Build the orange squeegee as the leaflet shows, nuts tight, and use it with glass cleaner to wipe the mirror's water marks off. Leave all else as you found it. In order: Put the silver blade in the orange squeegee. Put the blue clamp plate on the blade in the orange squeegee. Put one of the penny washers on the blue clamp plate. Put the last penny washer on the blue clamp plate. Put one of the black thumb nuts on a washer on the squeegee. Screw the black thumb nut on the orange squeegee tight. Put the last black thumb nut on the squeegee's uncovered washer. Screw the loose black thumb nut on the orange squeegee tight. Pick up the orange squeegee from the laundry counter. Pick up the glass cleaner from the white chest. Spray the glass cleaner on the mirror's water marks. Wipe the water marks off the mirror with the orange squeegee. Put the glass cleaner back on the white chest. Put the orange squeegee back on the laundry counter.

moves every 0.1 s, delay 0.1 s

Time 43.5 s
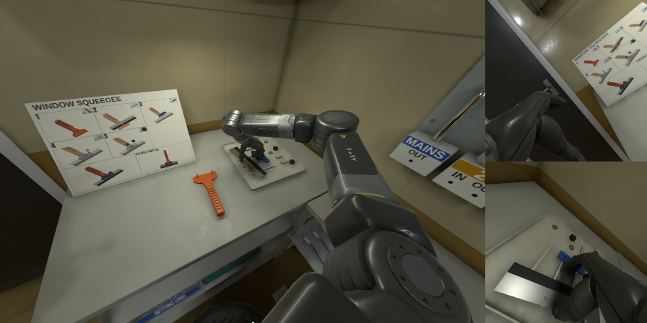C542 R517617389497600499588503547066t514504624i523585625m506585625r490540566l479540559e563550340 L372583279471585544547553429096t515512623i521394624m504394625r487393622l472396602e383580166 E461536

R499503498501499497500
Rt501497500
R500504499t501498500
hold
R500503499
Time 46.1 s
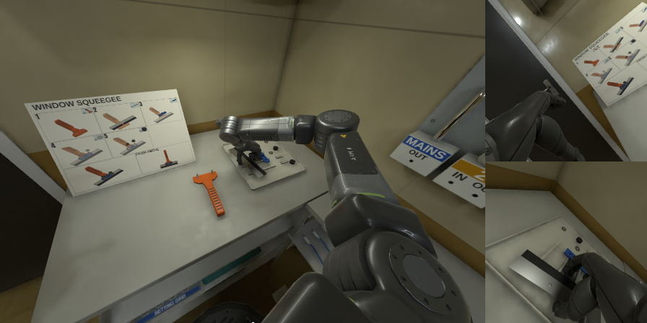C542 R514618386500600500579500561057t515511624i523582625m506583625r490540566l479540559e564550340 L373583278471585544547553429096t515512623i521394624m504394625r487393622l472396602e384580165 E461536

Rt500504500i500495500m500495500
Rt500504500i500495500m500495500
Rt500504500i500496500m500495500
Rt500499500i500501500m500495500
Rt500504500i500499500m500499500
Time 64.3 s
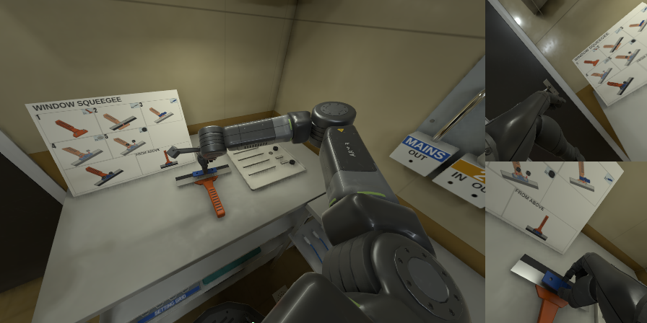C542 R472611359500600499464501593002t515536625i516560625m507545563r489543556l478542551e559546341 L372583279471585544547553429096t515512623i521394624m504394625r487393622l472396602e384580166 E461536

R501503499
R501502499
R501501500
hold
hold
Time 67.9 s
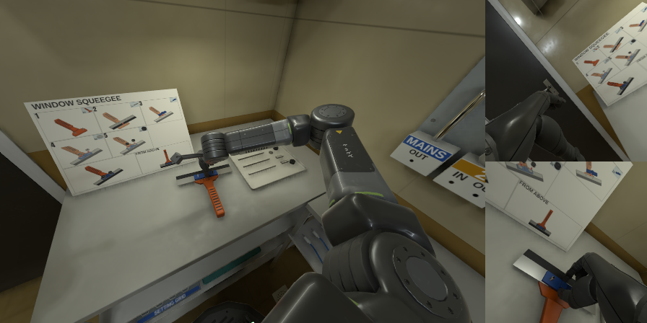C542 R472615360500600500461500592004t515534625i516562625m507545563r489543556l478542551e559547341 L373583278471585544547553429096t515512623i521394624m504394625r487393622l472396602e384580166 E461536

Rt500493500i500506500m500500502r500499501l500499501
Rt500490500i499508500m500501504r500499502l500500503
Ri499505500m500500506r500498506l500499504
R501499499t500496500m500500506r500499504
Rm500499504r500499507l501498504
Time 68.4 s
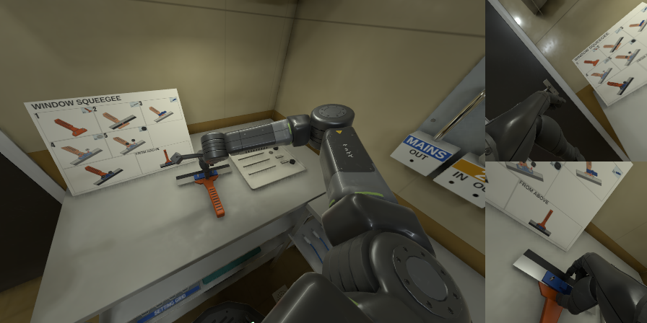C542 R472615360500600500461500592018t515524625i515570625m507545569r490541561l478541555e560547341 L373583278471585544547553429096t515512623i521394624m504394625r487393622l472396602e384580165 E461536

hold
R501498500m499500502r500499503l501499503
R501492500r500500502
R500484500m500500502l501500502
R500479499m500500502
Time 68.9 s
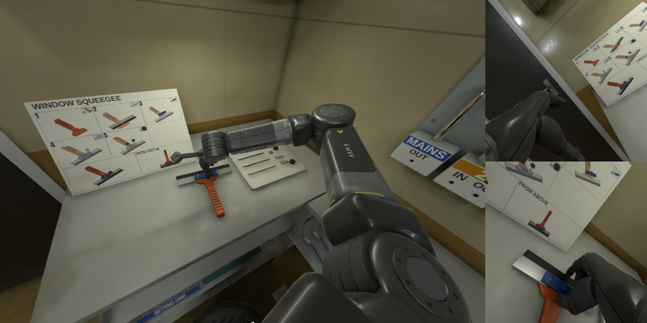C542 R472613360500600500461500592018t515524625i515570625m506544572r490540566l478539559e560546340 L373583278471585544547553429096t515512623i521394624m504394625r487393622l472396602e384580165 E461536

R501478499
R501479499e503488498
R501481499m500499501
R501488499
hold
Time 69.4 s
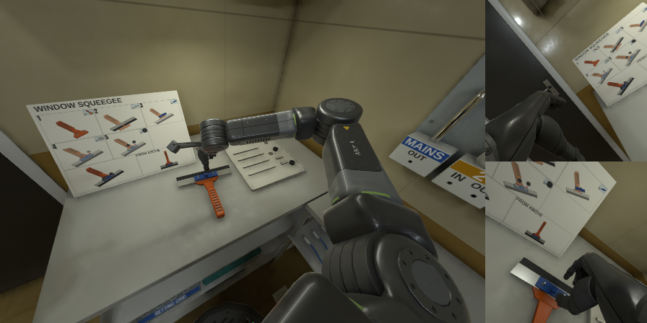C542 R472605360500600500461500592017t515524625i515570625m506543574r490541566l479539560e561543340 L372584279471585544547553429096t515512623i521394624m504394625r487393622l472396602e384580166 E461536

hold
hold
hold
Rt500496500i500505501
Rt500485502i500517502
Rt500473501i500526501
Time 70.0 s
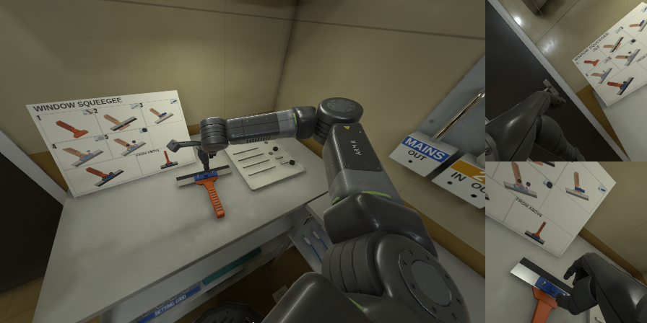C542 R472605360500600500461500592021t515523625i515573626m506543574r490541566l479539560e561543340 L372584279471585544547553429096t515512623i521394624m504394625r487393622l472396602e384580166 E461536

Rt500469498i500528498
Rt500478496i500519496
Rt500488497
hold
hold
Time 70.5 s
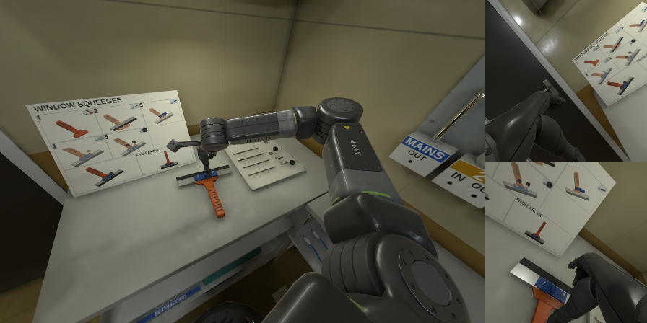C542 R472605360500600500461500592068t515489623i515602625m506543574r490541566l479539560e561543340 L372584279471585544547553429096t515512623i521394624m504394625r487393622l472396602e384580166 E461536

hold
R510500506t500503501i500498501
R521501513500501500500t500508501i500492500
R532503519500503500500t500511501i500489500
R537503522500504500500t500512501i500490496
R540503525500505500500t500510498i500490489
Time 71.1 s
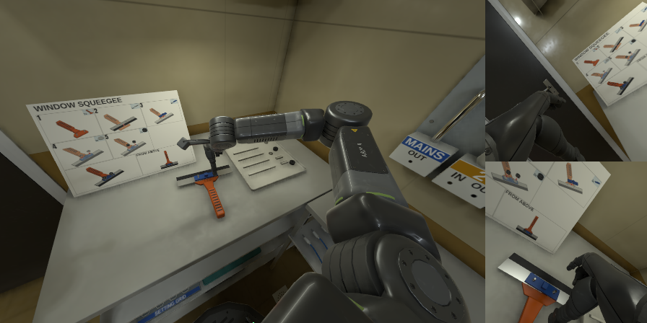C542 R481606366500600500463500593056t515497624i515592625m506543574r490541566l479539560e571545338 L372584279471585544547553429096t515512623i521394624m504394625r487393622l472396602e384580166 E461536

R541502526500506500500t500511492i501488483
R541501526500507500500t500512484i501489486
R541500525500508500500t501510485i502490493e526502488
R541499525501509500500t501510489i501495498e525502487
R541499526501509500500t501510496i500496500e521504488
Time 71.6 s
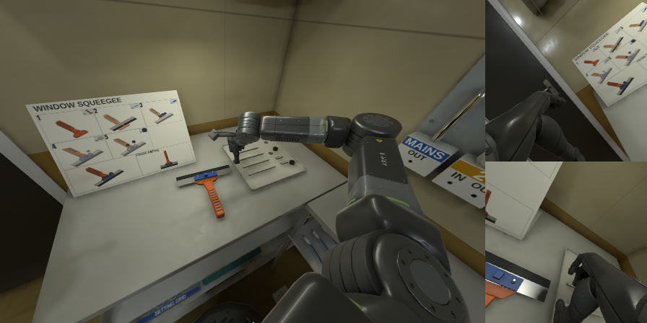C542 R502606379500600500475500597029t516515609i517574608m506543574r490541566l479539560e585547331 L373583278471585544547553429096t515512623i521394624m504394625r487393622l472396602e383580166 E461536

R541498526500508500500t499500500i500498499e518504489
R542500525500507500500t500501499i501494498m500500498r500500498l500500498e517504489
R541499525500507500500t500502499i500498500m500500501r500499500l500500499
R540499525500507500500t501504499m500500501l500500501
R540502525500508500500t501501500r500500501l500500501
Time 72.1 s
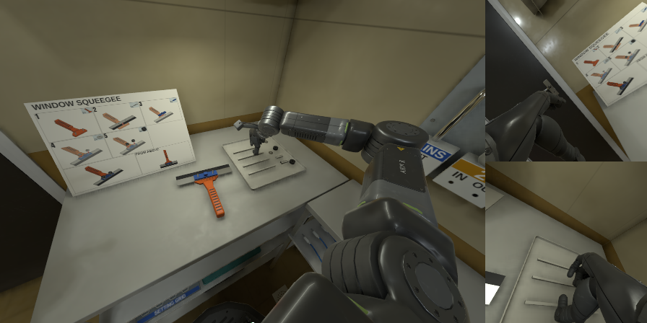C542 R524606393500600500488500599020t516521606i517569607m506543574r490540566l479539559e594549325 L372583278471585544547553429096t515512623i521394624m504394625r487393622l472396602e383580166 E461536

R540506525501508500500t500501500i500498500m500500499r500501499
R537513523501506500500t500501500i500501500m500501500r500501500
R532518520501504500500i500501500
R524519515500503499500m500500501
R517516510500502499500
